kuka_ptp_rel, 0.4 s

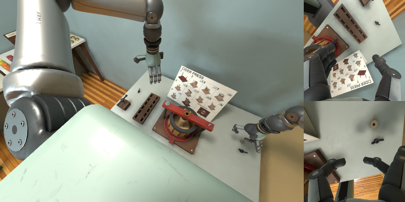R joints 93 47 -125 86 -58 5 -126, 539 -359 139, -1 1 -100, -25 -97 0, 40, tips 0 -29 129, 23 102 129, 0 28 131, -23 103 129. L joints 125 46 -123 110 -75 19 14, 507 272 372, 1 -1 -100, 71 70 0, 95, tips 0 57 145, 23 -56 147, 0 -56 147, -23 -56 147. Torso joints 848. Base. Camera 114 36 800, 45 28 -85, 52 -85 0

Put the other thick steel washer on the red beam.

R: PTP_REL {A1 -9.54, A2 -6.17, A3 -2.75, A4 -25.82, A5 7.34, A6 10.95, A7 -12.94}
L: PTP_REL {A1 0.05, A2 0.05, A3 0.02, A4 0.11, A5 -0.02, A6 -0.01, A7 0.06}
L: GRIP(95.5)
